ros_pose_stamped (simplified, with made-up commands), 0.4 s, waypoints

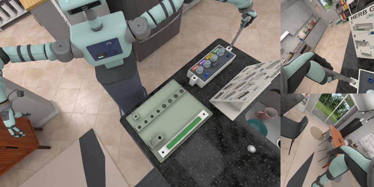R 414 -438 1315, 1 0 -100, 98 -18 1, 81, tips 13 -10 103, 18 89 104, 3 90 105. L 125 877 1204, 1 -3 -100, -14 -99 3, 10, tips 13 -22 105, 20 -44 105, 5 -46 106. Base. Camera 715 137 1904, -44 -1 -90, 25 96 -13
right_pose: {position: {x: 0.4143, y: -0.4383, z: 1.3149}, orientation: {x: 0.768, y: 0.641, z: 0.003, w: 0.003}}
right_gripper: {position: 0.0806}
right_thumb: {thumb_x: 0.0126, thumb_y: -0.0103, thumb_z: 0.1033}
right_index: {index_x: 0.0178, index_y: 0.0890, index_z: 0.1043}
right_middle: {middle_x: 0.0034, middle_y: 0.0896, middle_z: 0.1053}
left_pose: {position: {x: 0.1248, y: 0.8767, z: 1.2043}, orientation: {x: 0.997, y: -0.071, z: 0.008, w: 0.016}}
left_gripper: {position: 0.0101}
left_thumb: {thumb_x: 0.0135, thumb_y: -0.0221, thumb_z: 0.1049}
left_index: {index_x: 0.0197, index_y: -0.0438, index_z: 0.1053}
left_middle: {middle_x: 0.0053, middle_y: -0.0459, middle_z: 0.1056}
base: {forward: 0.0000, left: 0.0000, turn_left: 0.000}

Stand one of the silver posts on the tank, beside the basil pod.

right_pose: {position: {x: 0.4146, y: -0.4380, z: 1.3149}, orientation: {x: 0.768, y: 0.641, z: 0.002, w: 0.003}}
left_pose: {position: {x: 0.1256, y: 0.8767, z: 1.1985}, orientation: {x: 0.997, y: -0.071, z: 0.000, w: 0.013}}
left_gripper: {position: 0.0000}
left_thumb: {thumb_x: 0.0142, thumb_y: -0.0379, thumb_z: 0.1003}
left_index: {index_x: 0.0183, index_y: -0.0384, index_z: 0.1033}
left_middle: {middle_x: 0.0042, middle_y: -0.0362, middle_z: 0.1009}
base: {forward: 0.0001, left: -0.0001, turn_left: 0.000}
